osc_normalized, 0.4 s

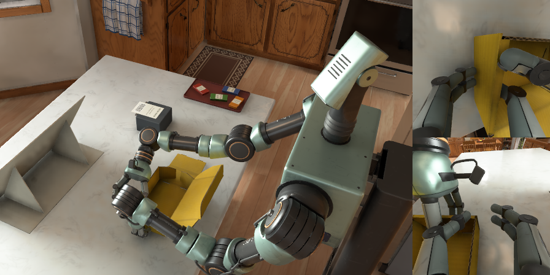R 595 106 1005, -10 89 -44, 99 10 -1, 36, tips 0 -28 145, 12 25 146, -12 25 146. L 518 109 947, 1 -37 -93, 1 -93 37, 7, tips 0 9 145, 12 -16 146, -12 -15 146. Base. Camera 58 787 2073, 27 -69 -67, -91 -41 4

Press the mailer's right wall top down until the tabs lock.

[-0.004, 0.002, -0.014, 0.000, 0.000, 0.000, 0.43, 0.000, 0.000, 0.000, 0.000, 0.000, 0.000, 0.000, 0.000, 0.000, 0.000, 0.000, 0.000, 0.000, 0.000, 0.000, 1.00, 0.000, 0.000, 0.000, 0.000, 0.000, 0.000, 0.000, 0.000, 0.000, 0.000, 0.000, 0.000]
